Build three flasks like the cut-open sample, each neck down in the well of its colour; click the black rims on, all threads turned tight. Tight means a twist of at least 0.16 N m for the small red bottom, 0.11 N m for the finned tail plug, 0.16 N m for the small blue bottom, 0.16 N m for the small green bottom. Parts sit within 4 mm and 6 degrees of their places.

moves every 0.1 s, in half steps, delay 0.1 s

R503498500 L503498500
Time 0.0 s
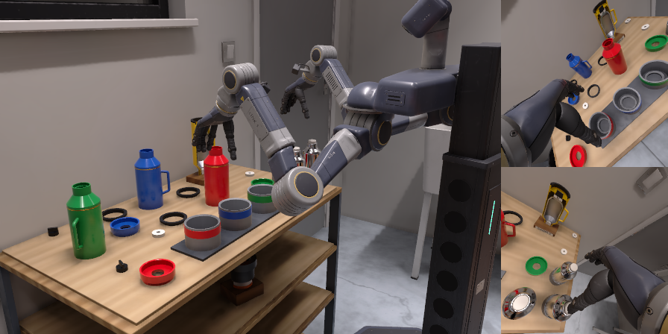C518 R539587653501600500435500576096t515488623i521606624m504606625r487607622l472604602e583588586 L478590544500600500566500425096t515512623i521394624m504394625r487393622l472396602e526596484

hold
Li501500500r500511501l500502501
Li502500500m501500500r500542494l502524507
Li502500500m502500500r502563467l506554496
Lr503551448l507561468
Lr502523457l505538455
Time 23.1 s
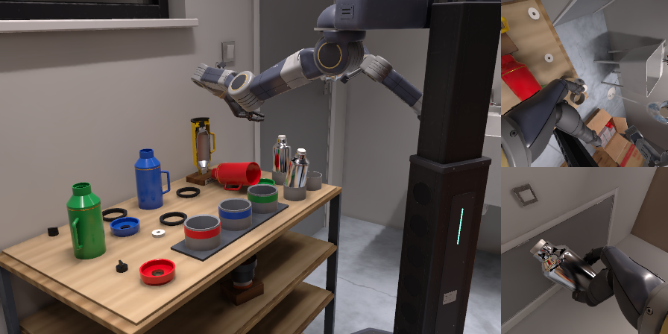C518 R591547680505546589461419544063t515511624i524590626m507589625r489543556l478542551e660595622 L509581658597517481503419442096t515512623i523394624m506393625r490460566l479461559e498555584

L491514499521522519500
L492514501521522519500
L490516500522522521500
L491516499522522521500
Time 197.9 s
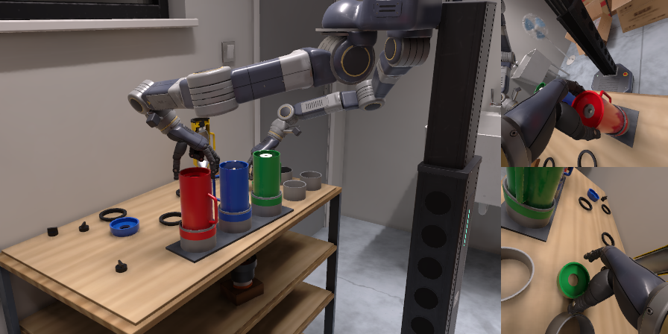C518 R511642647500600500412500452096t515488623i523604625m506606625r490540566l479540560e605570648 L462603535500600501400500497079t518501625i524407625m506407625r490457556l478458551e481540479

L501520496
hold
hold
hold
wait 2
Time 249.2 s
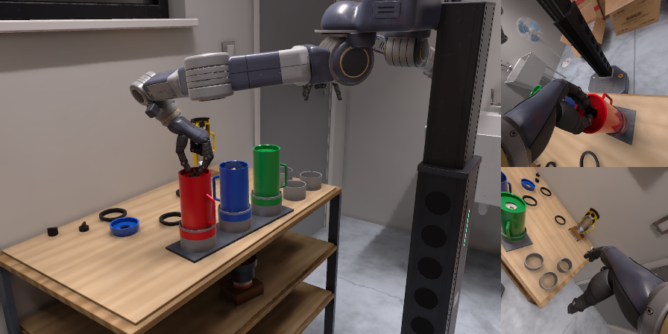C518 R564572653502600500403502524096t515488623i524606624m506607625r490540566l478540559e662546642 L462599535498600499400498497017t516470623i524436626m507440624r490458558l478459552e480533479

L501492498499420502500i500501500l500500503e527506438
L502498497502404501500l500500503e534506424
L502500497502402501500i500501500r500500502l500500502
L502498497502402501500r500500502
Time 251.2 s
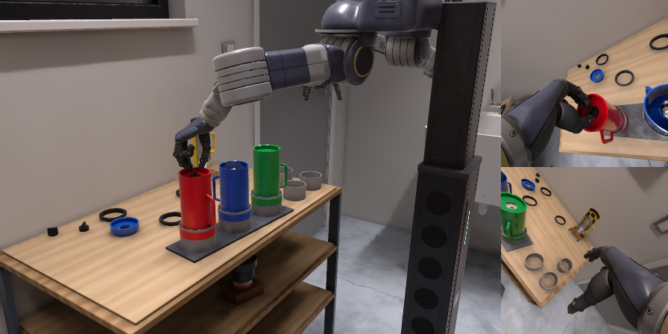C518 R564572653502600501403502524096t515488623i524606624m506607625r490540566l478540559e661546642 L462596535501600499598499481020t515470624i524436626m507436625r490459566l479461560e497529450

L501502498499416502500e445522581
L504510498499456502500
L502514497
L502518497498498499500
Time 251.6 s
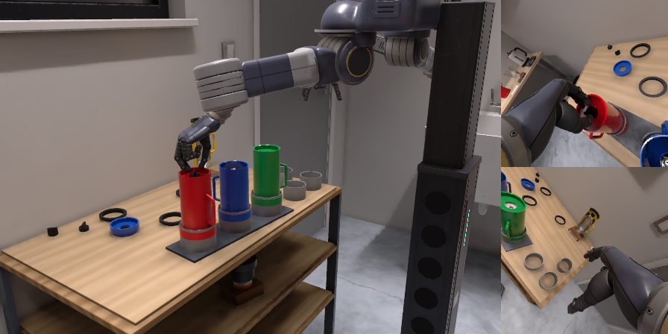C518 R564573654502600500403502524096t515488623i524606624m506607625r490540566l478540559e661546642 L462597535500600500596500528020t515470624i524436626m507436625r490459566l479461560e487535464

L501514498
L501508498
hold
Lm500500501
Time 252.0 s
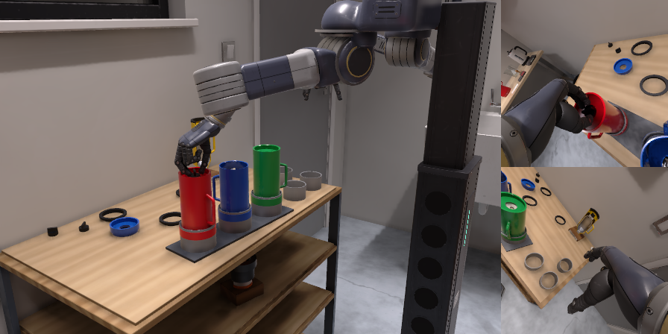C518 R564572653502600501403502524096t515488623i524606624m506607625r490540566l478540559e662546641 L462600535500600499596500529019t515470624i524436626m507436625r490459566l479461560e487537465

hold
Li500501500m500499501
Lt500496501i500506500m500504501
hold
Lt500495500i500506500m500504500
L503502500t500496500i500506500m500504501
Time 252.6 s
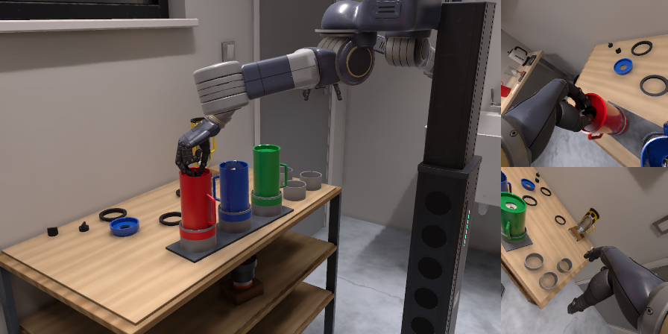C518 R564572653502600500403502524096t515488623i524606624m506607625r490540566l478540559e662546642 L462600535500600499596500529013t515468625i524440626m507440625r490459566l479461560e487537465

Lt500498499i500506500m500505500
Lt500499499i500507499m500505500
Li500502499m500505500
Lm500505500
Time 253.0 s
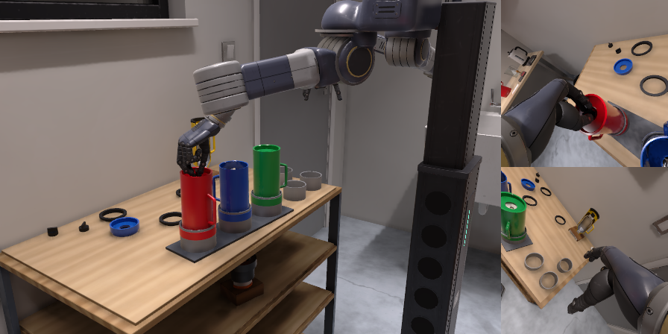C518 R564572653502600500403502524096t515488623i524606624m506607625r490540566l478540559e661546642 L462600535500600499596501529009t515469625i524446626m507444625r490459566l479461560e487536465

Lm500505500
Lt502475492i497512496m499508496r500500499l500500499
Lt505458479i494521490m498515490r500500497l500500497
Lt508447466i492528485m498521484
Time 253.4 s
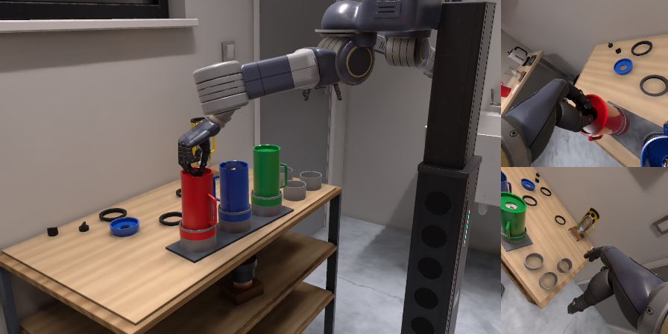C518 R564572653502600500403502524096t515488623i524606624m506607625r490540566l478540559e661546642 L462600535500600499596500529007t515469625i524446626m507448625r490459566l479461559e487536465

Lr500500497l501500497
Lm498520485r500500497l501499498
L504506498l501499498
L504510498r500500497l500500498
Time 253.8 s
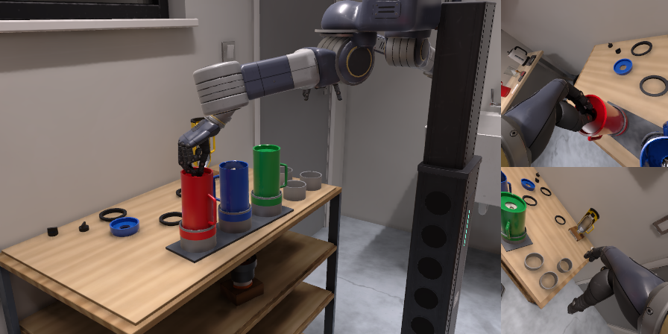C518 R564572653502600500403502524096t515488623i524606624m506607625r490540566l478540559e662546642 L462600535500600499596501529005t512469625i525448626m506449623r490460562l479461556e487537465

L504512498500526497500e511486478
L504512498500566497500m498520486r500499497l500500498e532464444
L503512495500590497500e550454425
L505510493500596497500e556446432
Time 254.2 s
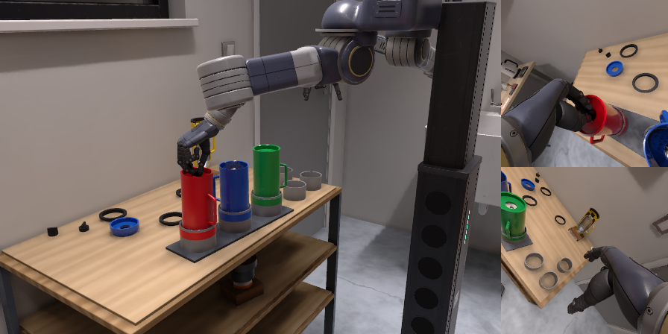C518 R564572654502600500403502524096t515488623i524606624m506607625r490540566l478540559e661546641 L462600536499600500600501506004t511468624i525448625m506449623r490459559l479460553e490533459

L505512493498592496500i492525485r499499498l500499499e546440449
L505512493498586496500e529428476
L505512493500576497500e510412507
L503510492500560500500r500499499l500499499e499422522
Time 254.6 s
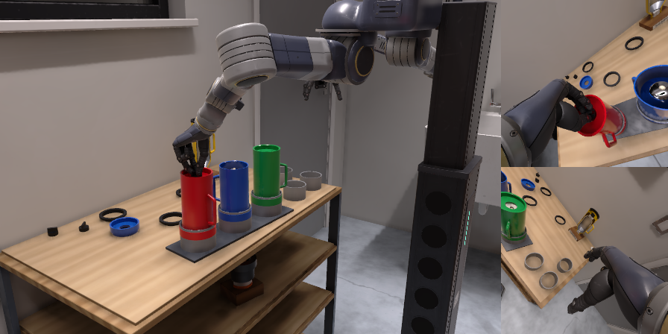C518 R564572653502600500403502524096t515488623i524606624m506607625r490540566l478540559e661546642 L462600536501600500580499440004t511468624i524448625m506449623r490458557l479459552e499518449

L500510490499546502500e498462513
L497510490497538500500e502512494
L499510492498538499500e510558473
L500508493498542499500e517590463
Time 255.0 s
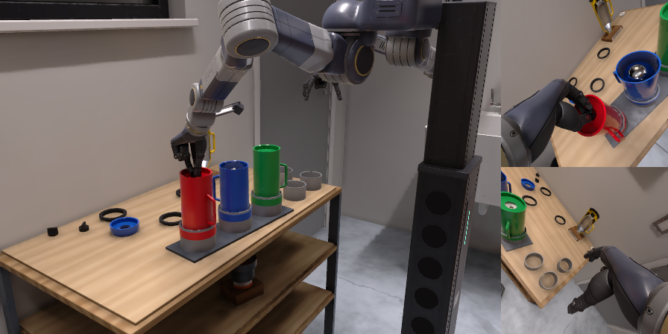C518 R564572654502600500403502524096t515488623i524606624m506607625r490540566l478540559e661546642 L462600536500600499552499415004t511468624i524449625m506449623r490457556l478458551e500509451

L500508493499556502500e517624473
L501508496500568500500e507630493
L499508494500576500500e489598519
L499508494499588502500e465556542
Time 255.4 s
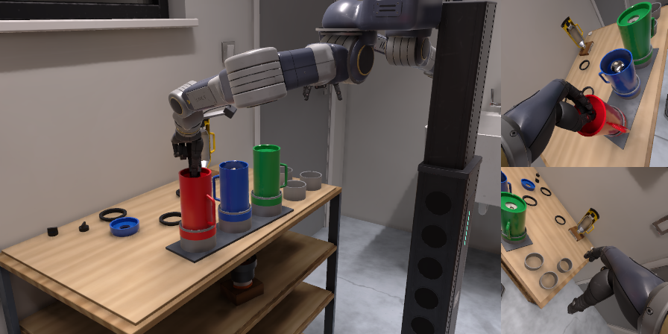C518 R564572653502600500403502524096t515488623i524606624m506607625r490540566l478540559e661546642 L462600535501600499514499401004t511468624i524448625m506449623r490457556l478458551e503533445

L499508494499596502500e449528557
L498508496500598500500e441510569
L498506496500598500500e441500576
L498506496500598500500
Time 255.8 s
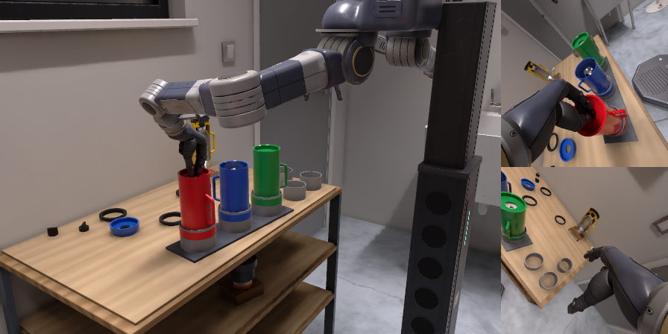C518 R564572653502600500403502524096t515488623i524606624m506607625r490540566l478540559e661546642 L462600535501600499447499415004t511468624i524448625m506449623r490457556l478458551e493540457

L500506497500580500500e455480571
L498506499502540501500
L500506497502512501500
L498506496
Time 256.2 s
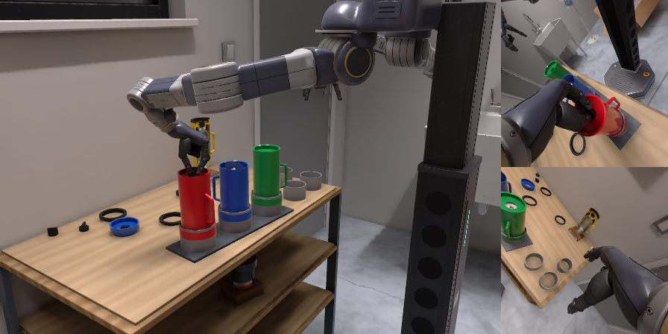C518 R564572654502600500403502524096t515488623i524606624m506607625r490540566l478540559e661546642 L462600535500600498411499454004t511468624i524448625m506449623r490457556l478458551e484537470

hold
hold
hold
L498502499t512449468i492525486m498519487
L498500499t509461480i495515491m499511492r500501502l500501501
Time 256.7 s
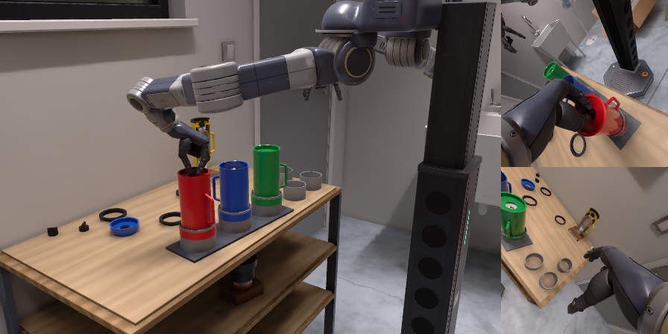C518 R564572653502600500403502524096t515488623i524606624m506607625r490540566l478540559e661546642 L462600535500600498411499455004t511468624i524448625m506449623r490457556l478458551e484537470

Lt505484495i499499498m500497499r500501504l501502505
L500498497t504502500i499487500m501489501r500502508l501503506
Lt504505501i498487501m503488502l501501506
L500496500t502508501i498490500m502490502r500500504l500500504
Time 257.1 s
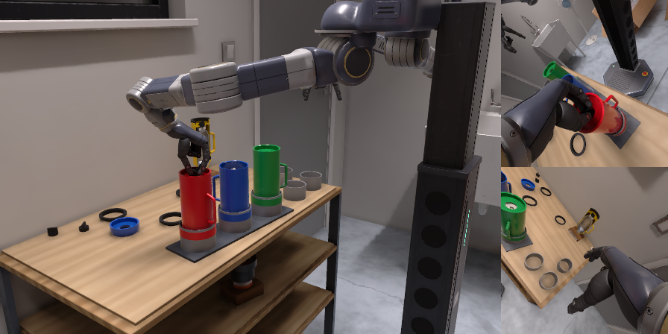C518 R564572653502600500403502524096t515488623i524606624m506607625r490540566l478540559e661546642 L462600535500600498411499455009t514465623i525441625m505441624r490459562l479461556e484537470

L500484500t501505500i499496500m502495501r500500502
L501472498500492500500t500501500i499500500r500500502
L501480498500456500500m500501500e518490464
L504494498500418500500m499502500e540500433
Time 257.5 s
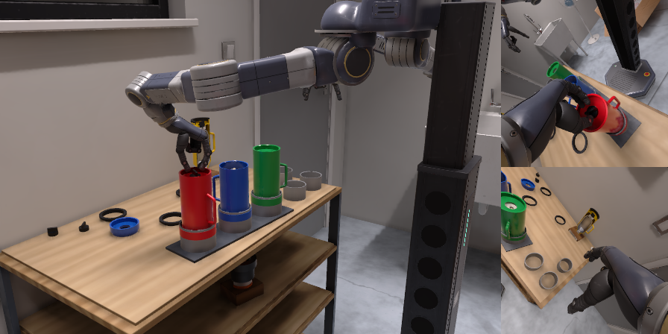C518 R564572653502600500403502524096t515488623i524606624m506607625r490540566l478540559e662546642 L462597535500600499414499449022t515471624i523435625m507434625r490459565l478461559e485536469

L503498495499402502500
L502498497500398503500e560496422
L503500500502398501500
L502500501502400501500e550464447
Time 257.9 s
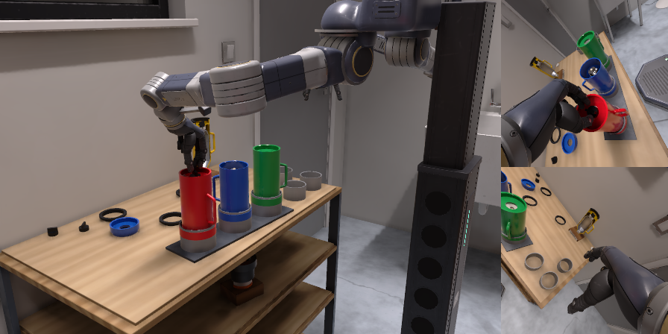C518 R564572653502600501403502524096t515488623i524606624m506607625r490540566l478540559e662546641 L462597535500600498471498404020t515471624i523435625m506436625r490459566l478461559e495535453

L502498501502416501500e530440468
L503498500502432501500
L501500498499438502500e503420502
L501500498499442502500
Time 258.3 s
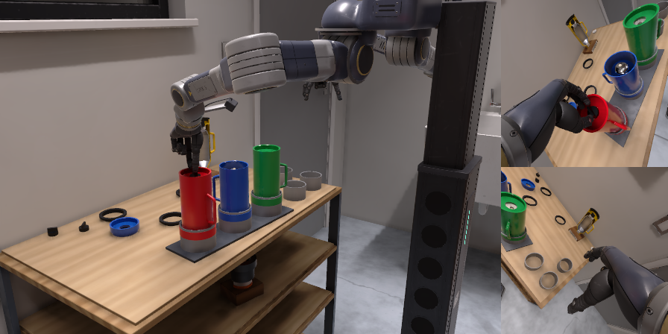C518 R564572653502600500403502524096t515488623i524606624m506607625r490540566l478540559e661545641 L462597535500600498532498405020t515471624i523435625m506436625r490459566l478461559e503524445

L503498500500448500500e494450515
L504498501503450500500e498496503
L503500500502450501500
L501500498499444502500
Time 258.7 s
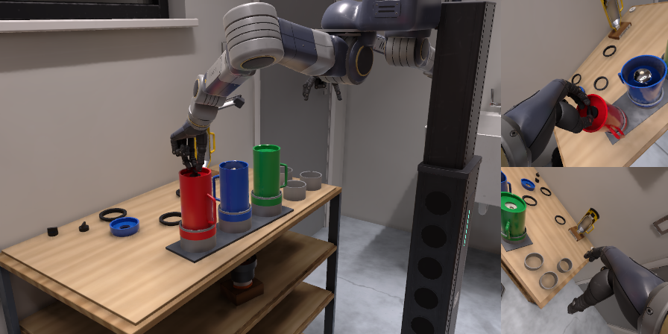C518 R564572653502600500403502524096t515488623i524606624m506607625r490540566l478540559e661546642 L462596535500600498566499425020t515471624i523435625m506436625r490459566l478461559e502513447

L498500499499430502500
L497498500500418503500e462562532
L500498500500406503500e445548554
L500498500499400502500
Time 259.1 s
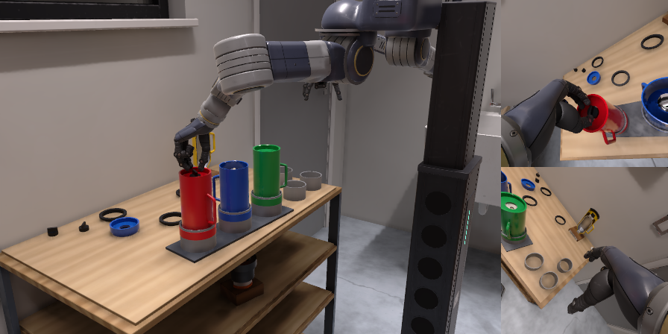C518 R564572653502600501403502524096t515488623i524606624m506607625r490540566l478540559e661546641 L462596535500600499596500471020t515471624i523435625m506436625r490459566l478461559e498524450

L500498500499398502500
L501500498497404500500e446542589
L504508498497440500500
L504516498
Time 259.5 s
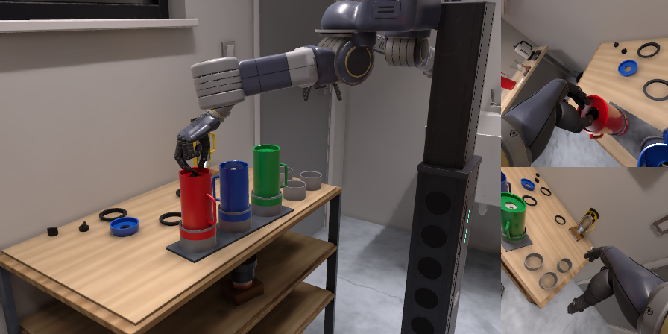C518 R564572653502600500403502524096t515488623i524606624m506607625r490540566l478540559e661546642 L462596535500600499591501541020t515471624i523435625m506436625r490459566l478461559e485534467

L502518497
L502516497
L501510498
hold
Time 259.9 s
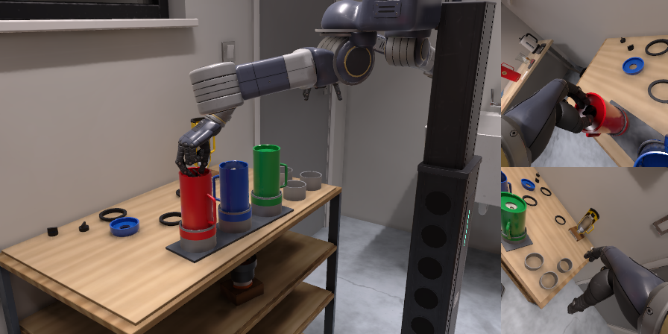C518 R564572653502600501403502524096t515488623i524606624m506607625r490540566l478540559e662546641 L462600535500600498590501544020t515471624i523436625m506436625r490459566l478461559e484537470

hold
hold
hold
Lt500495500i500505500m500505500
hold
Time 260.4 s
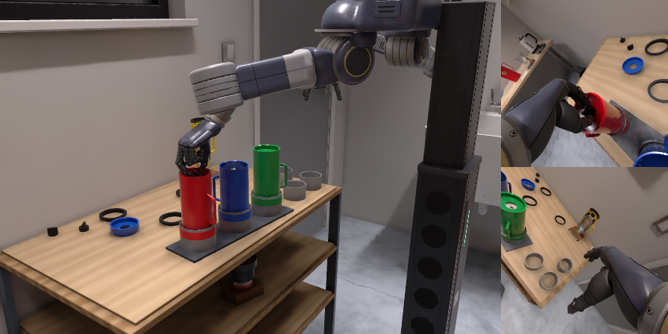C518 R564572653502600500403502524096t515488623i524606624m506607625r490540566l478540559e662546641 L462600535500600498590501544020t515471624i523436625m506436625r490459566l478461559e484537470

Lt500495500i500505500m500505500
Lt500495500i500505500m500500499
Lt499500500i500505500
Li500505500
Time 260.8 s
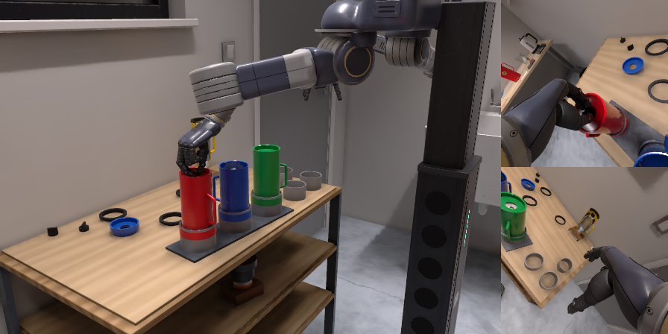C518 R564572653502600500403502524096t515488623i524606624m506607625r490540566l478540559e662546641 L462600535500600498590501544011t515466625i524442626m506438626r490459566l478461559e484537470

Lt501483494i499508497m500509497r500500499
Lt504464483i497516492m499518492r500500497l501500498
Lt508450468i495525486m498524487
Lt509450467r500500497l501500497
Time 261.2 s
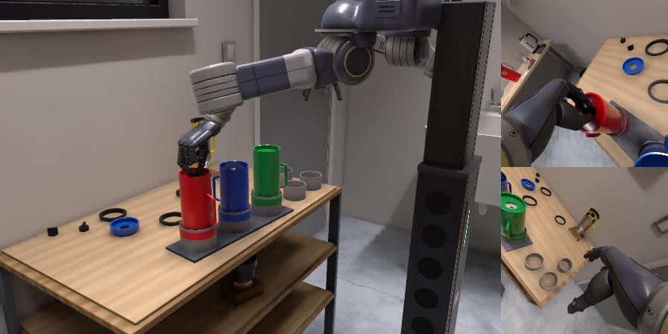C518 R564572653502600500403502524096t515488623i524606624m506607625r490540566l478540559e662546641 L462600535500600498590501544007t514465624i525442626m506445623r490459564l479461558e484537470

Li494527486r500500497
Ll500500498
Lr500500497l500500498e502510501
Le510542497
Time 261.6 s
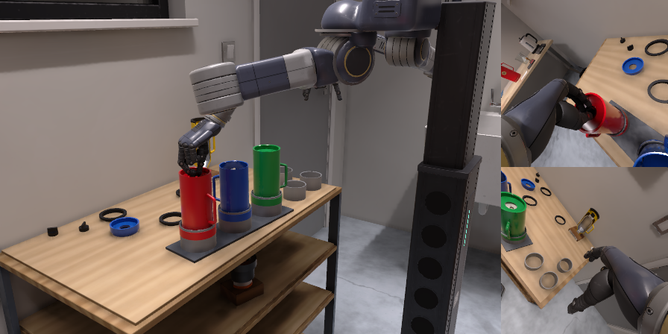C518 R564572653502600500403502524096t515488623i524606624m506607625r490540566l478540559e662546641 L462600535500600498590501544005t515465624i524442626m507447622r490460561l479461555e484537470

Lr500499497l500499498e519570494
Le524578500
Le528578505
Lr500499498l500499498e530576509
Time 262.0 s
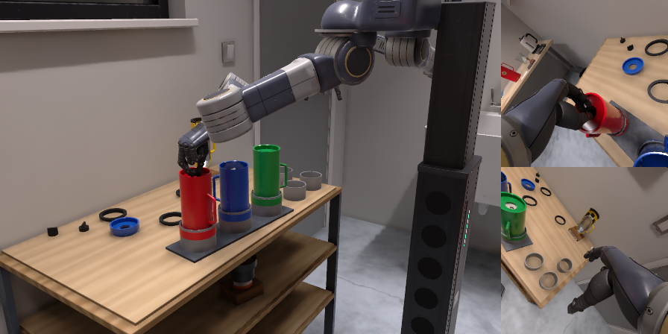C518 R564572653502600500403502524096t515488623i524606624m506607625r490540566l478540559e662546641 L462600535500600498590501544005t515465624i524442626m507447622r490459558l479460553e488550469

Le532572513
L502500501e533570519
Lr499499499l500499499e534566522
Le535562523
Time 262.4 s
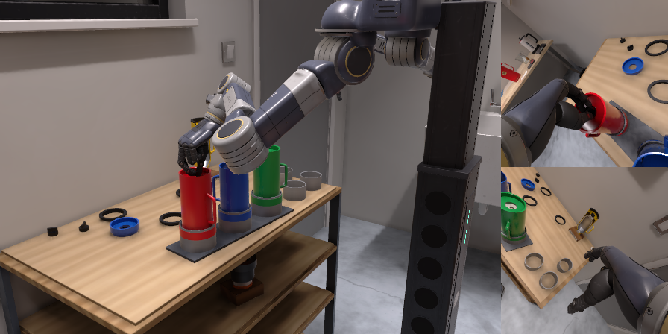C518 R564572653502600500403502524096t515488623i524606624m506607625r490540566l478540559e662546641 L462600535500600498590501544005t515465624i524442626m507447622r490458556l478459551e495566472

L501502498e535554523
L501512498e525534513
L501520498501508498500
L501522498500544497500
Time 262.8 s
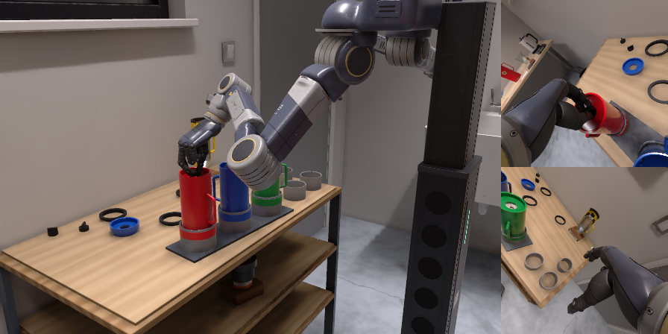C518 R564572653502600500403502524096t515488623i524606624m506607625r490540566l478540559e661546641 L462600535499600499590502544005t515465624i524442626m507447622r490457556l478458551e502577476

L502522501498582496500e538482419
L500522500499596494500e546470405
L501522498499598494500e548464409
L504522498501598496500e542456420
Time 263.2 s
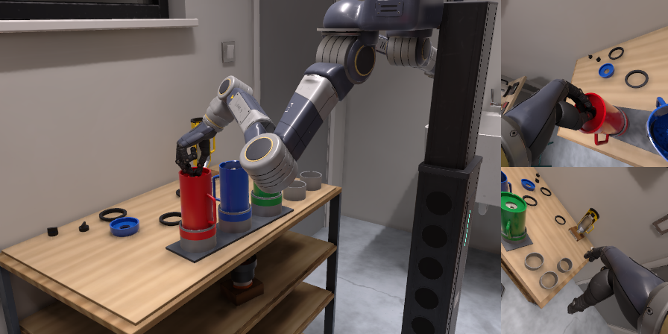C518 R564572653502600500403502524096t515488623i524606624m506607625r490540566l478540559e661546642 L462600535499600498599501486005t515465624i524442626m507447622r490457556l478458551e508573462

L504522498501598496500e530446433
L504522498498594496500
L502522497498590496500
L503520495498588496500
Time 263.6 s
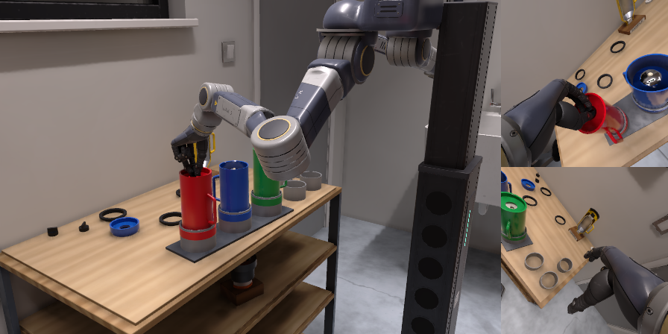C518 R564572653502600500403502524096t515488623i524606624m506607625r490540566l478540559e661546642 L462601535499600499565500424005t515465624i524442626m507447622r490457556l478458551e513561447

L502520494498588496500
L501520496498592496500
L502520494497596498500
L502520494498598499500
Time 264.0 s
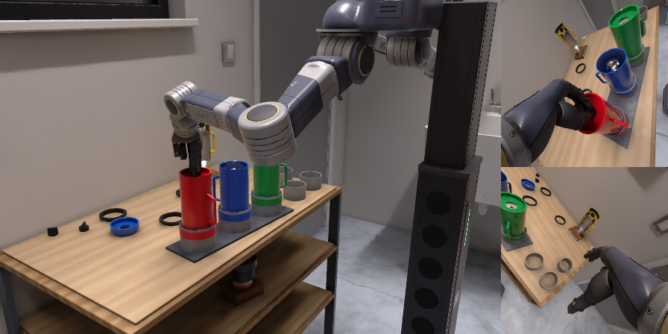C518 R564572653502600500403502524096t515488623i524606624m506607625r490540566l478540559e661546642 L462601535499600499502499400005t515465625i524443626m507447622r490457556l478458551e507555448

L501520496497598498500e437486558
L501518496497598498500e434476566
L499518494498596499500e437476571
L499518494498568499500
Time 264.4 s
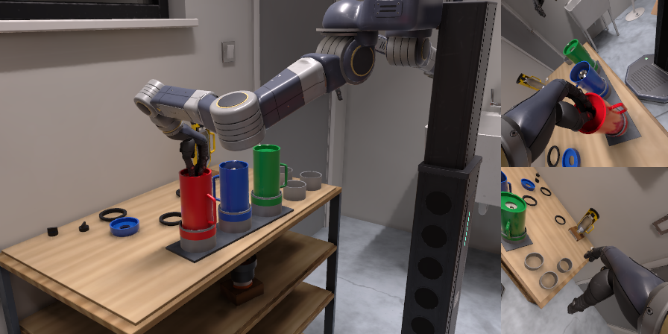C518 R564572653502600500403502524096t515488623i524606624m506607625r490540566l478540559e661546642 L462601535500600499434499425005t515465624i524442626m507447622r490457556l478458551e494551460

L499518494497528500500
hold
hold
L499516494
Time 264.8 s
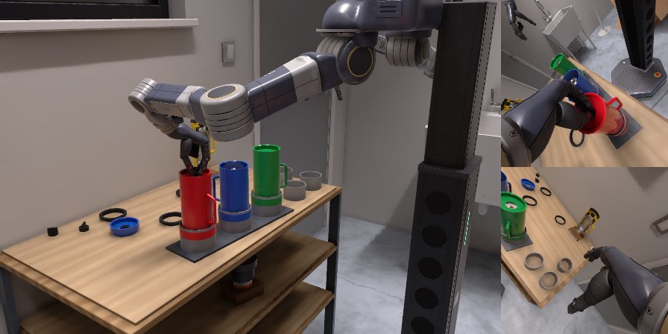C518 R564572653502600500403502524096t515488623i524606624m506607625r490540566l478540559e661546642 L462601535500600499419499441005t515465624i524442626m507447622r490457556l478458551e489549467

L499506492t507454472i495523488m498514491r500500501l501501501
L499498492t504472487i497512494m499505497r500501502l500500503
L499496492t501495498i499500499m500495502r500502505l501502507
L501496496500492500500t500503500i500497500m500492503r500502508l501502507
